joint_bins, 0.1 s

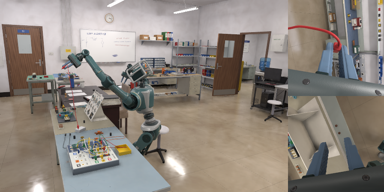R joints 114 69 -63 113 -80 113 106, 386 -328 401, 44 0 -90, -78 -50 -38, 30. L joints 146 42 -99 41 -135 95 -85, 464 609 661, 40 78 -48, 62 15 77, 12. Torso joints 353. Base. Camera -690 2019 846, 32 -92 -23, -94 -33 2

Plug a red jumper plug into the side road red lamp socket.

128 128 128 128 128 128 128 69 128 128 128 128 128 128 128 0 128 128 128 128
